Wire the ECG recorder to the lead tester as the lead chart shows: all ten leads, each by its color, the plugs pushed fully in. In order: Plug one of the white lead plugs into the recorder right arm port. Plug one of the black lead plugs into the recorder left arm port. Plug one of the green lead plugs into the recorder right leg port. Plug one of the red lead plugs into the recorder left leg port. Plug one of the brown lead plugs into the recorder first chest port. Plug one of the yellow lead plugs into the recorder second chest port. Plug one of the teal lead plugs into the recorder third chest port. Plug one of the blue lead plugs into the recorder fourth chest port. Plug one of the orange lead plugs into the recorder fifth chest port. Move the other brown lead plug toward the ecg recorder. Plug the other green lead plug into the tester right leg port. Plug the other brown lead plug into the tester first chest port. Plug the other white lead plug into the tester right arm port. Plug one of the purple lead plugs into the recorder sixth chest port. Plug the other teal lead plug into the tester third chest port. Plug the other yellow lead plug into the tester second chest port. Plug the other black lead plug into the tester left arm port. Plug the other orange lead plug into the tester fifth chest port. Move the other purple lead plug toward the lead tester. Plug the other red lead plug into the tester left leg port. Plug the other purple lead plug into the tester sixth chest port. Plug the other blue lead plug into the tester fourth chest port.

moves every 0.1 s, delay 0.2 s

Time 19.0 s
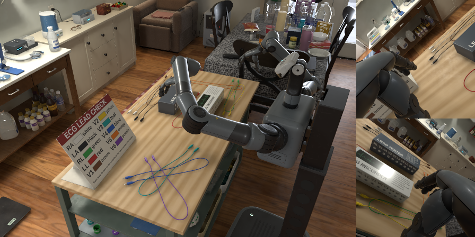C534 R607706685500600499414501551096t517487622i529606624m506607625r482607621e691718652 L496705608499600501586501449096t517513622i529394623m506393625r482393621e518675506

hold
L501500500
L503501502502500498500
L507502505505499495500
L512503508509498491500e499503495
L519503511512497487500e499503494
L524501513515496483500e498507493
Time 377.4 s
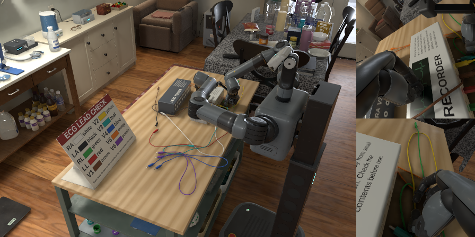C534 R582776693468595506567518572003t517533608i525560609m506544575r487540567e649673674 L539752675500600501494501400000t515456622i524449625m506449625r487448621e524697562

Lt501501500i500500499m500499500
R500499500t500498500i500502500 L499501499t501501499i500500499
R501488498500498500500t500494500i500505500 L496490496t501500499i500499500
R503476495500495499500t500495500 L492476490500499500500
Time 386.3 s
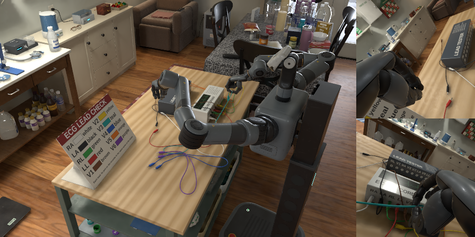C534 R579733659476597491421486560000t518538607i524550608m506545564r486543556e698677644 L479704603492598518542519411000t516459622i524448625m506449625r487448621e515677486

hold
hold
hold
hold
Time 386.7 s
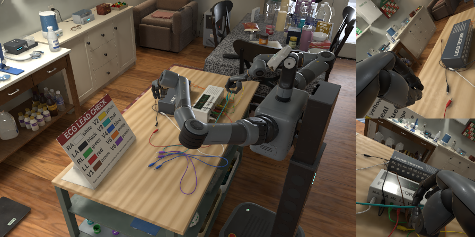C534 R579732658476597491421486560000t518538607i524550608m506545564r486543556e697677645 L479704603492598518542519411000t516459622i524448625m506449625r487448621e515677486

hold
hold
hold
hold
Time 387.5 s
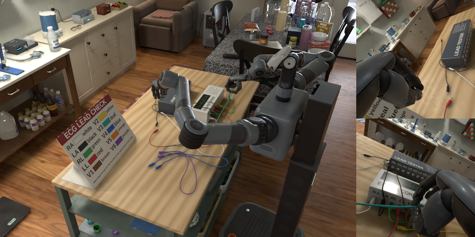C534 R579732658476597491421486560000t518538607i524550608m506545564r486543556e697677645 L479704603492598518542519411000t516459622i524448625m506449625r487448621e515677486

hold
hold
hold
hold
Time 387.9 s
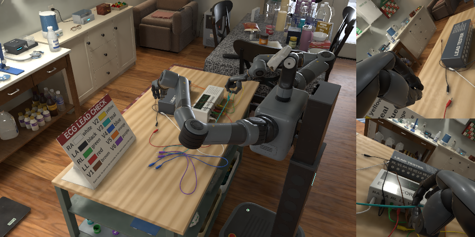C534 R579732658476597491421486560000t518538607i524550608m506545564r486543556e697677645 L479704603492598518542519411000t516459622i524448625m506449625r487448621e515677486

hold
hold
hold
hold
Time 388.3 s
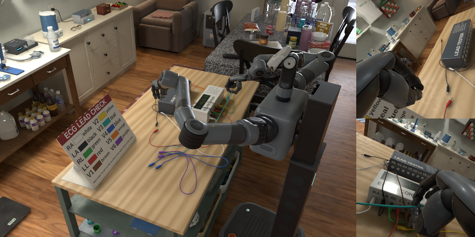C534 R579732658476597491421486560000t518538607i524550608m506545564r486543556e697677645 L479704603492598518542519411000t516459622i524448625m506449625r487448621e515677486

hold
hold
hold
hold
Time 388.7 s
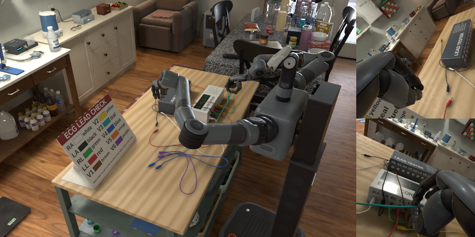C534 R579732658476597491421486560000t518538607i524550608m506545564r486543556e697677645 L479704603492598518542519411000t516459622i524448625m506449625r487448621e515677486

hold
hold
hold
hold
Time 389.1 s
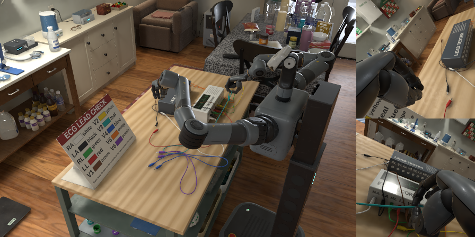C534 R579732658476597491421486560000t518538607i524549608m506545564r486543556e697677645 L479704603492598518542519411000t516459622i524448625m506449625r487448621e515677486

hold
hold
hold
hold
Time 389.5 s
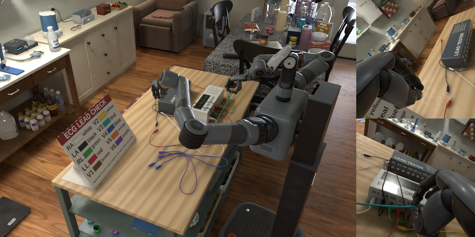C534 R579732658476597491421486560000t518538607i524549608m506545564r486543556e697677645 L479704603492598518542519411000t516459622i524448625m506449625r487448621e515677486

hold
hold
hold
hold
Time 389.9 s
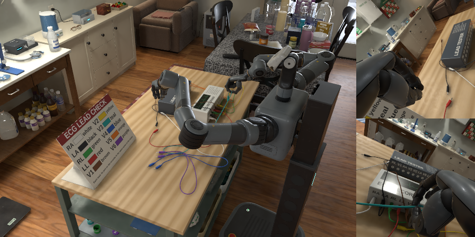C534 R579732658476597491421486560000t518538607i524549608m506545564r486543556e697677645 L479704603492598518542519411000t516459622i524448625m506449625r487448621e515677486

hold
hold
Re498491498
Re497484496
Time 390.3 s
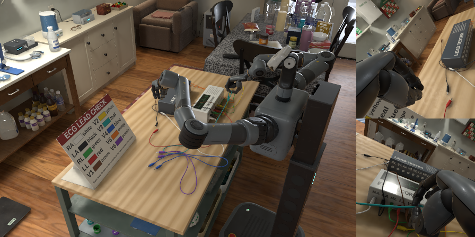C534 R579732658476597491421486560000t518538607i524549608m506545564r486543556e697677645 L479704603492598518542519411000t516459622i524448625m506449625r487448621e515677486

Re496482496
Re496483496
Re495483495
R500500500e495483494
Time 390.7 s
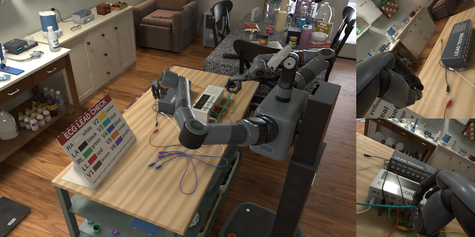C534 R579732658477597491421486560000t518538607i524549608m506545564r486543556e696672643 L479704603492598518542519411000t516459622i524448625m506449625r487448621e515677486

Re494483494
Re494483493
R500500499e493482493
R500500499e492482492
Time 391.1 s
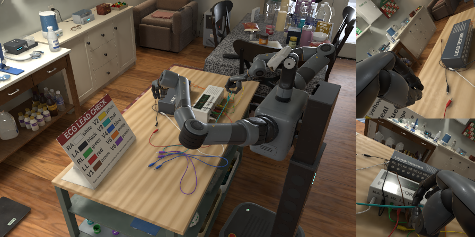C534 R579732658477597491421486560000t518538607i524549608m506545564r486543556e694664641 L479704603492598518542519411000t516459622i524448625m506449625r487448621e515677486

R499500497500498500500e493486494
R497500493500495500500 L500500500
R493500487500492499500
R489500480500491499500
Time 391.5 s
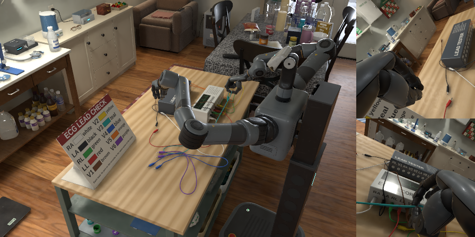C534 R579732657477597491421486559000t518538607i524549608m506545564r486543556e691657638 L479704603492598518542519411000t516459622i524448625m506449625r487448621e515677486

R485500474500492499500e487499516
R482500469500493499500e479490515
R481500467500493499500e477495520
R481500468499494499500e479513531
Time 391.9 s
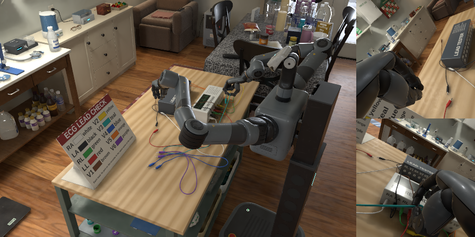C534 R574732649479597489414487549000t518538607i524549608m506545564r486543556e688658643 L479704604492598518542519411000t516459622i524448625m506449625r487448621e515677486

R481500472499494499500e479535543
R480500475500495500500
R479500476500496500500
R475500475500496500500e453574544
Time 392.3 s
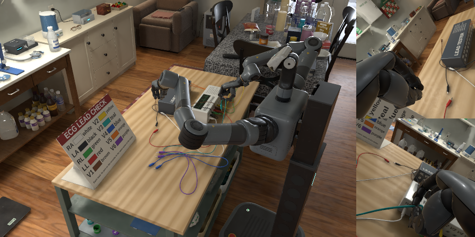C534 R566733635483598486409490541000t518538607i524549608m506545564r486543556e678663657 L479704603492598518542520411000t516459622i524448625m506449625r487448621e515677486

R470500472500495500500e442555531
R467502471501494499500e436540520
R459506475501492498500e433533511
R453510482500491499500e439529502
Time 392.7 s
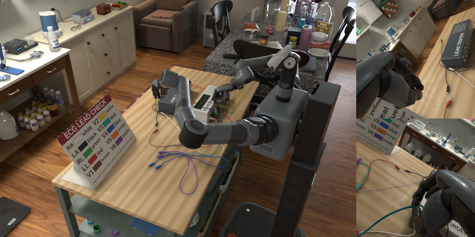C534 R556733624484598485407490535000t518538607i524549608m506545564r486543556e659692675 L479704604492598517542519411000t516459622i524448625m506449625r487448621e515677486

R453515496500491499500e456524498
R457518510500491499500
R466516517500491499500
R476513518500491500500
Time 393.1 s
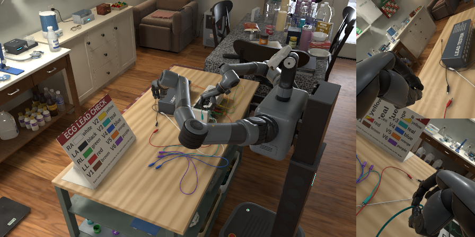C534 R537737617489598484403493522000t518538607i524549608m506545564r486543556e633705677 L479704603492598518542519411000t516459622i524448625m506449625r487448621e515677486

R483511517500491500500
R488509513500493500500
R493504507500496500500
hold
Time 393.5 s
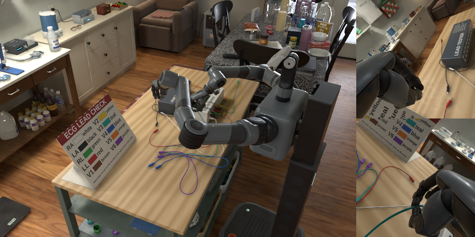C534 R525743624493598483401495509000t518538607i524549608m506545564r486543556e628710676 L479704603492598518542519411000t516459622i524448625m506449625r487448621e515677486

hold
hold
hold
hold
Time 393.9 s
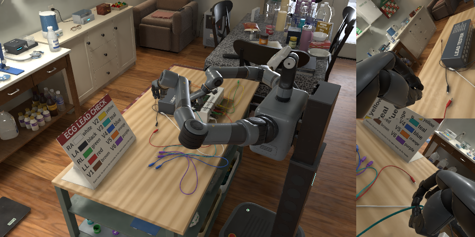C534 R523744626494598483400495505000t518538607i524549608m506545564r486543556e628710676 L479704603492598518542519411000t516459622i524448625m506449625r487448621e515677486

hold
hold
hold
hold
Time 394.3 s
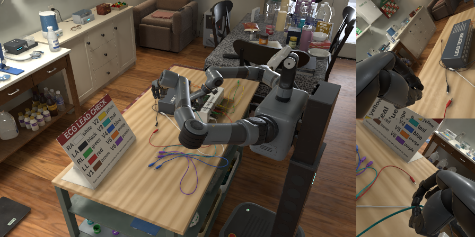C534 R523744626494598483400495505000t518538607i524549608m506545564r486543556e628710676 L479704603492598518542519411000t516459622i524448625m506449625r487448621e515677486

hold
hold
hold
hold
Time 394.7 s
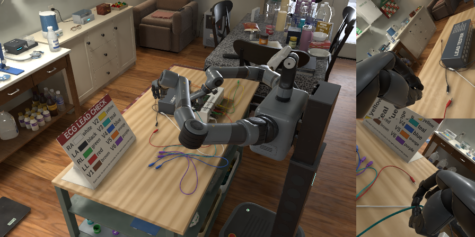C534 R523744626494598483400495505000t518538607i524549608m506545564r486543556e628710676 L479704603492598518542519411000t516459622i524448625m506449625r487448621e515677486

hold
hold
R500502500
R500506500
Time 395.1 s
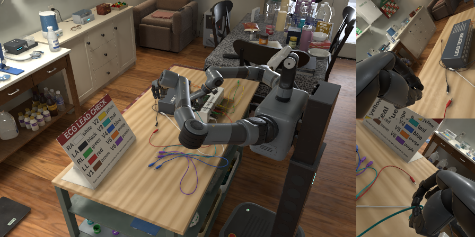C534 R523744626494598483400495505000t517538607i524549608m506545564r486543556e628710676 L479704603492598518542519411000t516459622i524448625m506449625r487448621e515677486

R501512500
R501516499
R501521498
R502524496
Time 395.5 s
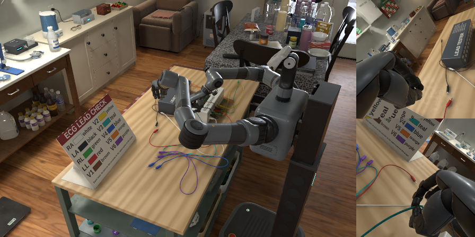C534 R523747626494598483400495505000t517538607i524549608m506545564r486543556e628711675 L479704603492598518542519411000t516459622i524448625m506449625r487448621e515677486

R503525493
R504526490
R504526487
R505525485
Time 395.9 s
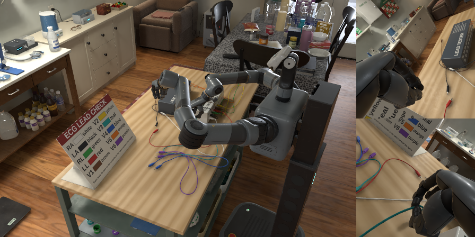C534 R524757624494598483400495505000t517538607i524549608m506545564r486543556e629715675 L479704603492598518542519411000t516459622i524448625m506449625r487448621e515677486

R505522485
R505519486
R504517488
R503515489
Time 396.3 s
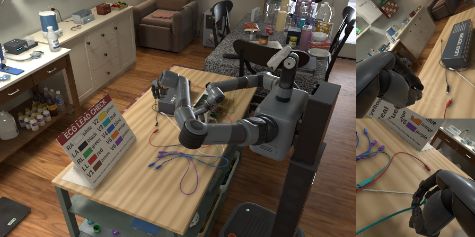C534 R526768618494598483400495505000t517538607i524549608m506545564r486543556e628720673 L479704603492598518542519411000t516459622i524448625m506449625r487448621e515677486

R503511491
R502507494
R501503497
hold
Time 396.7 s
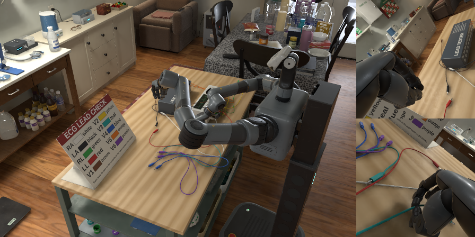C534 R527774613494598483400495505000t517538607i524549608m506545564r486543556e628724672 L479704603492598518542519411000t516459622i524448625m506449625r487448621e515677486

hold
R500500500
hold
Rt501508496i499494496r500499501
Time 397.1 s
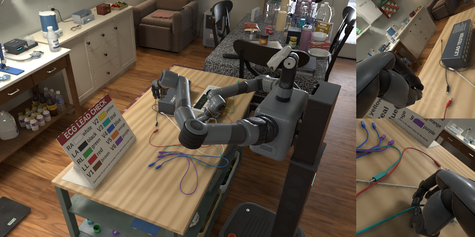C534 R528775613494598483400495505000t517538607i524549608m506545564r486543556e628724672 L479704603492598518542519411000t516459622i524448625m506449625r487448621e515677486

R500500500500499499500t500501499i500502499m500499504r500498504
Rt500492501i501513501m500501507r500496507
Rt500488502i502516501m500499510r500499506
Rt501487502i502516501r500500506
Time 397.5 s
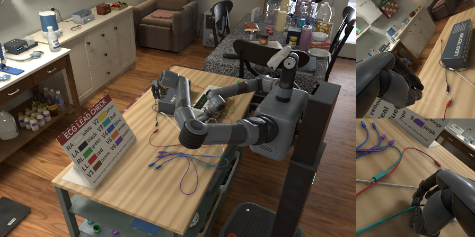C534 R528775613495598483400495505000t517539607i524549608m506545564r487542558e627724672 L479704603492598518542519411000t516459622i524448625m506449625r487448621e515677486

Rt500494500i500507501r500500504
R500499500m500500502
Ri500499500m500500501
R500498500
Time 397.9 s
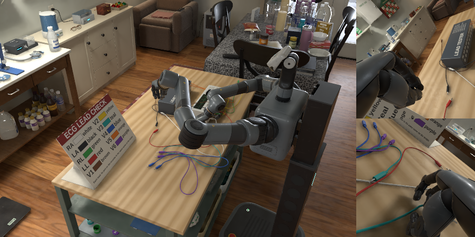C534 R528775613495598483400496504012t517526608i526567609m506544574r487541565e627724672 L479704603492598518542519411000t516459622i524448625m506449625r487448621e515677486

R501496500
R501493500
R500488500
R500484500
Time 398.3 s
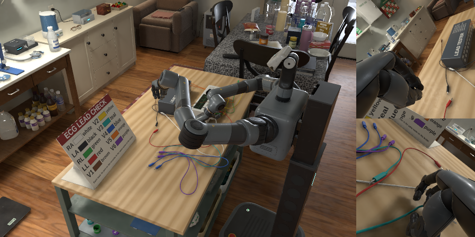C534 R528774613495598483400496504012t517526608i526566609m506544575r487540566e627724672 L479704603492598518542519411000t516459622i524448625m506449625r487448621e515677486

R500483500
R500487500
R500493500
hold
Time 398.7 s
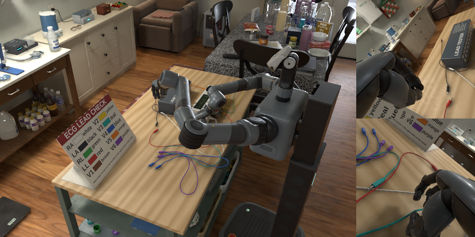C534 R528768613495598483400496504012t517526608i526566609m506544575r487540566e627721673 L479704603492598518542519411000t516459622i524448625m506449625r487448621e515677486

hold
hold
R500483500500502500500e499497501
R500464500500505500500
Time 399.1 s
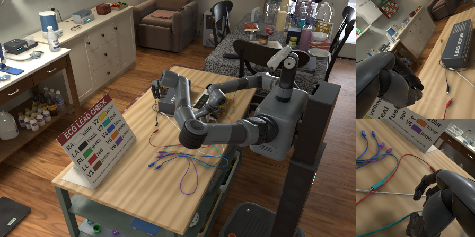C534 R528766613495598483400496504012t517526608i526566609m506544575r487540566e627720673 L479704603492598518542519411000t516459622i524448625m506449625r487448621e515677486

R501451500500511500500
R501443499499518499500
R501437499499523499500
R500435499499526499500
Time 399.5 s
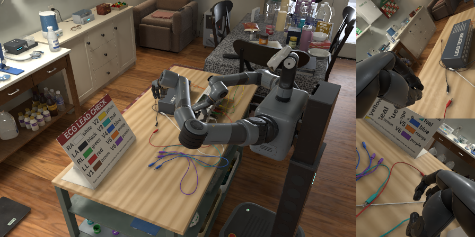C534 R528750613493598483401496517012t517526608i526566609m506544575r487540566e625716674 L479704603492598518542519411000t516459622i524448625m506449625r487448621e515677486

R501435499498528499500
R502435500498530499500e464467489
R506436502499531499500e469453487
R510438504499531499500e483435488
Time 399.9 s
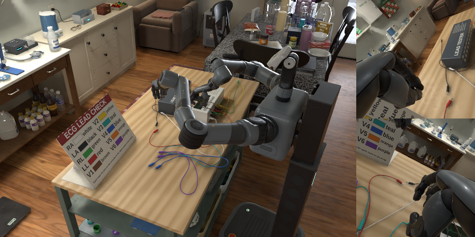C534 R528722613487598484416498554012t517526608i526566609m506544575r487540566e613703673 L479704603492598518542519411000t516459622i524448625m506449625r487448621e515677486

R519442510499532500500e501428489
R528448517498533500500e517432490
R537460524498534501500e531442493
R544474530498534501500e540454495
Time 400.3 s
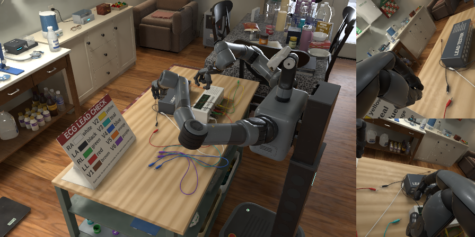C534 R534697616481598490450499587012t517526608i526566609m506544575r487540566e607678668 L479704603492598518542519411000t516459622i524448625m506449625r487448621e515677486

R546487534499533500500e547463496
R541495534499533500500e546467492
R514499527498534500500e518469484
R482500516498534501500e483470475
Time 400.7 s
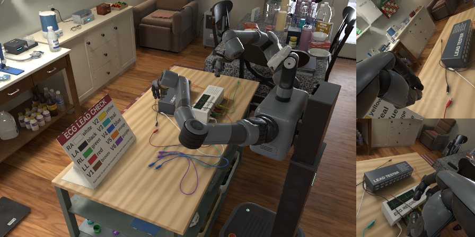C534 R552687630476597498498501600012t517526608i526566609m506544575r487540566e623657666 L479704603492598518541519411000t516459622i524448625m506449625r487448621e515677486

R457504502499534500500e455471463
R445509491500534500500e443474452
R446519487500533502500e442483447
R453530488500533503500e445495448
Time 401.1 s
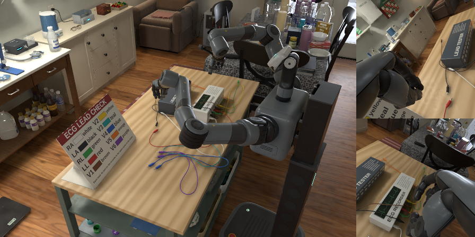C534 R543687635477597508548504588012t517526608i526566609m506544575r487540566e620644655 L479704604492598517542519411000t516459622i524448625m506449625r487448621e515677486

R464543492501533503500e450509457
R473553494501532503500e455524474
R482561496500532503500e461535490
R489565498499532503500e468541500
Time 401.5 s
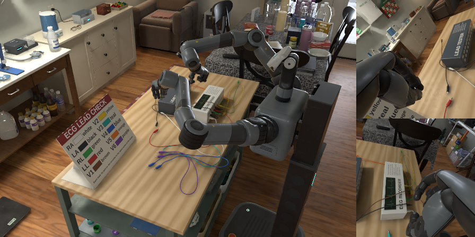C534 R524702630481596521584505553012t517526608i526566609m506544575r487540566e595642633 L479704603492598518542519411000t516459622i524448625m506449625r487448621e515677486

R496566499500531502500e474542504
R499566499500530502500
R500566499500529502500
R500566500501527502500
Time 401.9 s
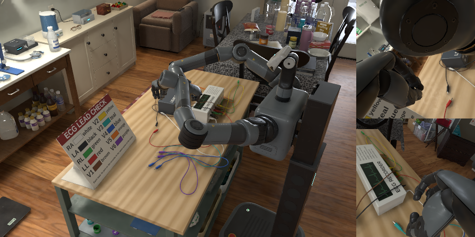C534 R520729630491595529599507508012t517526608i526566609m506544575r487540566e580659630 L479704603492598518542519411000t516459622i524448625m506449625r487448621e515677486

R500564500501525502500
R500561500500523501500
R500552500500518501500
R500541500500512501500
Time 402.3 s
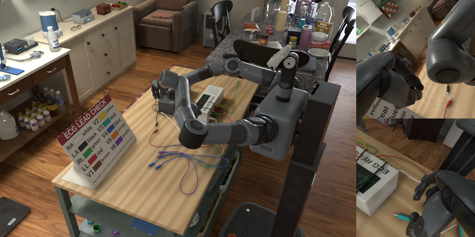C534 R520757629501595532594510468012t517526608i526566609m506544575r487540566e573679633 L479704603492598518542519411000t516459622i524448625m506449625r487448621e515677486

R500523500500506501500
R500508500500502501500
hold
hold
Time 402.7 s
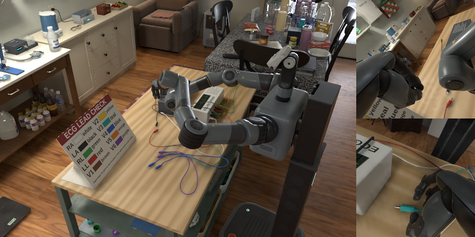C534 R520772630506594532588510453012t517526608i526566609m506544575r487540566e572694632 L479704603492598518542519411000t516459622i524448625m506449625r487448621e515677486

hold
R502502501 Li500502499
R503503502499499500500
R504504502
